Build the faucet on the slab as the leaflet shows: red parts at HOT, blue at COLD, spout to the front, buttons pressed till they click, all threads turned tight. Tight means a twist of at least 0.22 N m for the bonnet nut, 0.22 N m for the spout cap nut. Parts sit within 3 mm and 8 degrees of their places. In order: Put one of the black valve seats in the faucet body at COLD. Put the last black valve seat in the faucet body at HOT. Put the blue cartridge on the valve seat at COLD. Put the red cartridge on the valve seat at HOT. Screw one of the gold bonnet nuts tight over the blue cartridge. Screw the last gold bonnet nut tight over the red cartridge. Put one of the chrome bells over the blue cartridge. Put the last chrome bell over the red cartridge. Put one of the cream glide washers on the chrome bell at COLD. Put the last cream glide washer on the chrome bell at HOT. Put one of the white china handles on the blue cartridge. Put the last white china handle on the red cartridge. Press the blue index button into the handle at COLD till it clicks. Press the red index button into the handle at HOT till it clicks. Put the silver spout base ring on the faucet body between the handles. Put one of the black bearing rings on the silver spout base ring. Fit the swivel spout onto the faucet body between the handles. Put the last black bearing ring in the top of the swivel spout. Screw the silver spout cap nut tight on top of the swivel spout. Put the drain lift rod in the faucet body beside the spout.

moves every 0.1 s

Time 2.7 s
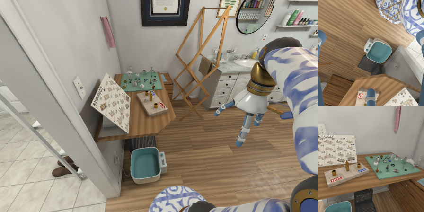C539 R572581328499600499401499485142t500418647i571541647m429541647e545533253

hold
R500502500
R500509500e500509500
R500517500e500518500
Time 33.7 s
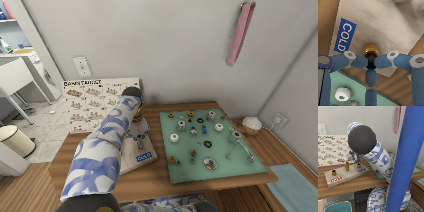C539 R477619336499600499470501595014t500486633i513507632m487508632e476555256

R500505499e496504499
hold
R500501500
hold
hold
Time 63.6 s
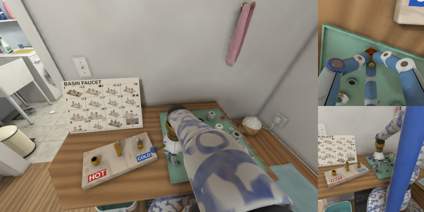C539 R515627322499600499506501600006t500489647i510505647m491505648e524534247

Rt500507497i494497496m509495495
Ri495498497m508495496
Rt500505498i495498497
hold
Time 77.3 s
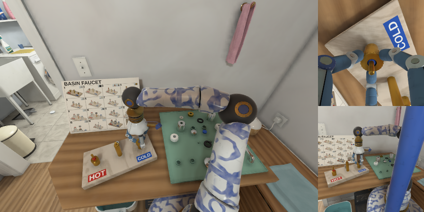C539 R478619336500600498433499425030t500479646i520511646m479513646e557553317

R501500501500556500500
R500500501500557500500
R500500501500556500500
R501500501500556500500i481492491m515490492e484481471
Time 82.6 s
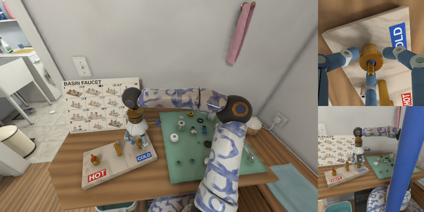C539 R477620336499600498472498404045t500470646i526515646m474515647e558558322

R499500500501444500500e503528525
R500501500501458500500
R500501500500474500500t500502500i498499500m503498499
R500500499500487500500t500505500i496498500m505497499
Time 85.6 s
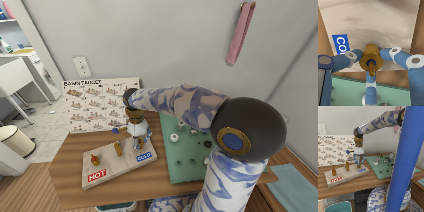C539 R477621336499600498526502596031t500477646i521511646m480511646e534533282

R500498501500558500500
R501498501500558500500
R501498501500557500500
R501498501500558500500
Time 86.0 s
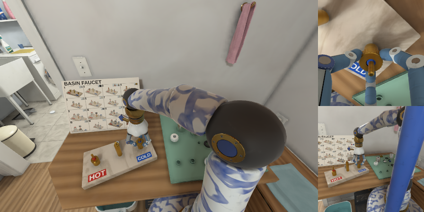C539 R477621336499600498585502552031t500476646i521511646m480511646e531533280

R501498501500556500500
R501498501500546499500
R501498501500533499500
R501498501500518500500
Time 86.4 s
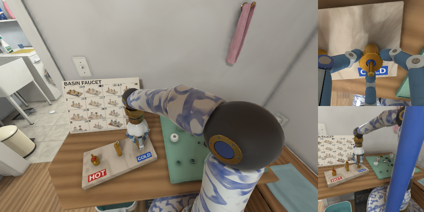C539 R477621336499600498597500476031t500476646i520512646m479511647e531533280

R501498501500506500500t500513494i484493493m518491491
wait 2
Rt500510496i487494495m514493494
Rt500503499i496498498m505498498
Rt500499500i501500500m499500500
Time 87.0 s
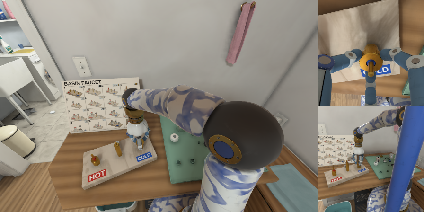C539 R477621336499600498595500470033t500476647i521512646m479512647e530533280

Rt500499500i501501500m499500500
Rt500498500i502501500m499501500
Rt500498500i502501500m499501500
R501500500500500500500t500496500i504502500m496503500
Rm496503499
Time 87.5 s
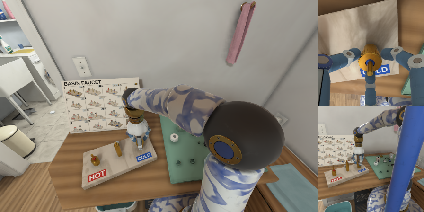C539 R477620336499600499596500470038t500473647i523513646m476513647e530533280

Rm498502499
Rt500499500
R500500500500497500500i501501500
R500500500500483500500
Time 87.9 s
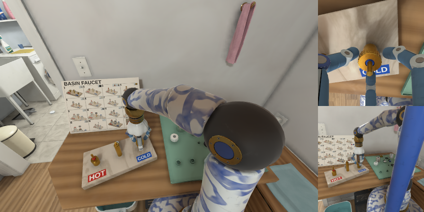C539 R477620336499600498596500471044t500470647i526515646m473515646e530533280

R500500500500468500500e504500503
R500500500500455500500
R500500500500447500500
R499499500500444500500
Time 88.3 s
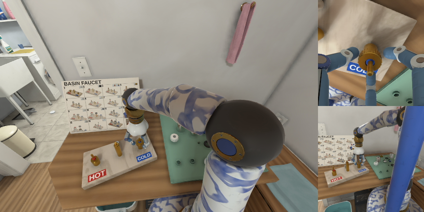C539 R477621336499600498594501533045t500470647i526515646m474515646e532533281

R500499500500444501500e505501504
R501500500500444501500
R501500500500444500500
R500500500500444500500e508502509
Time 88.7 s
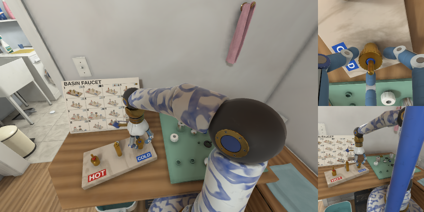C539 R477620336499600498547502588045t500470647i526515646m474515646e533533282

R500500500500443500500
R500500500500443500500e513503513
R499500500500444500500
R500501500500444501500e520508522
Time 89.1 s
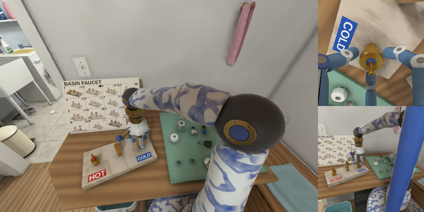C539 R477620336499600498456501590045t500470647i526515646m474515646e539535288

R500501500500443501500
R500500500500444500500
R499500500500444500500e521516530
R500500500500444500500
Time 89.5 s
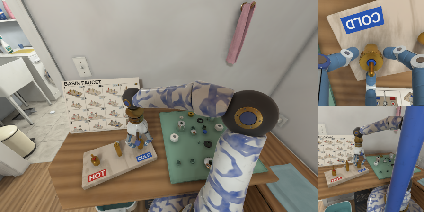C539 R477620336499600498407500535045t500470647i526515646m474515646e548540300

R500500500500444500500
R499500499500444500500e516522531
R500500499500444500500
R500501500500444501500
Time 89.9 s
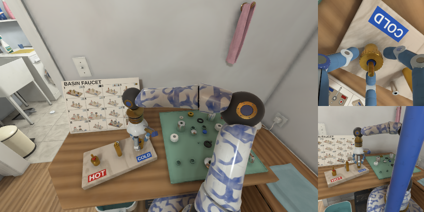C539 R477620336499600498411498454045t500470647i526515646m474515646e555549313

R499501500500444501500
R500500500501444500500e506527527
R500500499501446500500
R500500500500459500500
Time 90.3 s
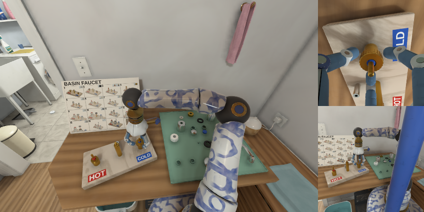C539 R477620336499600498486498401045t500470647i526515646m474515646e558561324

R499500500500475500500t500503500i498499500m502499500
R499500500500488500500t500506500i496498500m504498500
hold
Rt500506500i497498500m504498500
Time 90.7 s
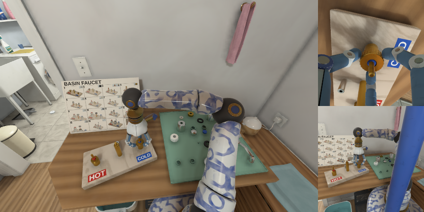C539 R477620336499600498510498401037t500475647i524514646m476513646e558564327

Rt500505500i496498500m504498500
Rt500501499i501500500m504498500
Rt500502499i499499500m501500500
Rt500508497i493495497m507496497
Rt500512495i487492494m512493494
Ri487493494
R501500499500503500500t500511496
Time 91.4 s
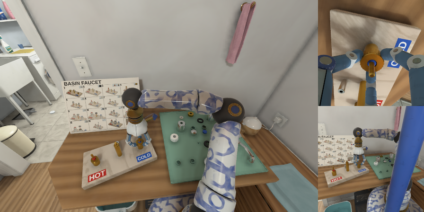C539 R477621336499600498509498400032t500478646i522513646m479512646e558564327

R501499499500516500500i488493495
R500499499500531500500t500511496i487493495m512493495e499486488
R500499499500545499500t500513495i486492494m514492494
R501499499500553499500t500515494i483492493m515491493
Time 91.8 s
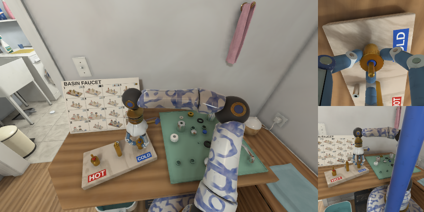C539 R477621336500600498468498405031t500477647i522512646m480512646e557558322

R501499499500555500500t500515493i483491492m516491492
R501499500500556500500i483492492e492477474
R500499500499556500500
R500499499499556500500
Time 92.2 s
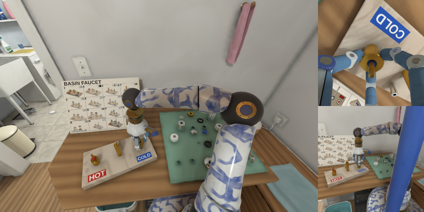C539 R478621336500600498409499460031t500478646i521512646m480512646e554547311

R500499499500556500500
R500499500500555500500
R500499500500556500500e481483472
R500499500500555500500
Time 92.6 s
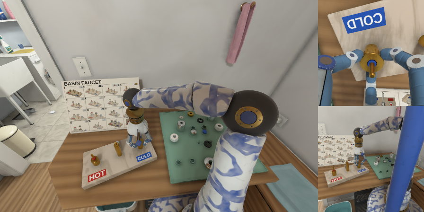C539 R478621336499600498409500542031t500478646i522512646m480512646e546539297

R500499500500555500500
R499498500500556500500
R500498501500556500500
R500498501500555500500
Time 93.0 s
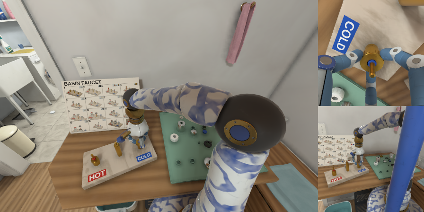C539 R477621336499600498470502595031t500478646i522512646m480512646e537534286

R500498501500555500500
R500498501500556500500
R500498501500556500500
R500498502500555500500t500515494i482492492m516490492
